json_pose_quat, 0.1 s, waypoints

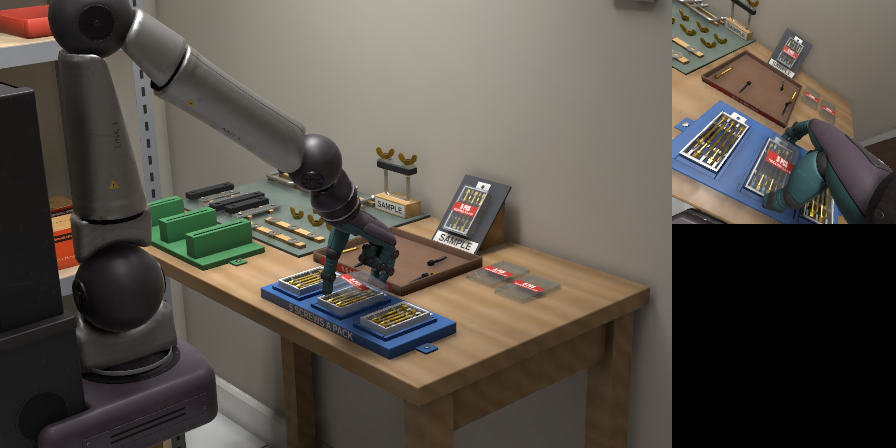R 418 -50 59, -8 15 -99, 100 -2 -8, 83, tips 15 -2 124, 24 96 125, 7 96 125, -10 43 56, -22 42 51. Base. Camera -537 -1192 653, 60 74 -32, 77 -64 -4
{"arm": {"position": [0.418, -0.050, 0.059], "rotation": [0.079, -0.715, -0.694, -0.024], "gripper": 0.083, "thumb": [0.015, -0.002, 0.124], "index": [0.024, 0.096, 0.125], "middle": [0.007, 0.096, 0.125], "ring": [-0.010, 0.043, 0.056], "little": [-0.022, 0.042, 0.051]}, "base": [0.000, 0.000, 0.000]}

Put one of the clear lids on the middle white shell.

{"arm": {"position": [0.418, -0.049, 0.052], "rotation": [0.075, -0.715, -0.695, -0.028], "gripper": 0.069, "thumb": [0.016, 0.011, 0.125], "index": [0.024, 0.088, 0.126], "middle": [0.006, 0.090, 0.125], "little": [-0.021, 0.041, 0.052]}}
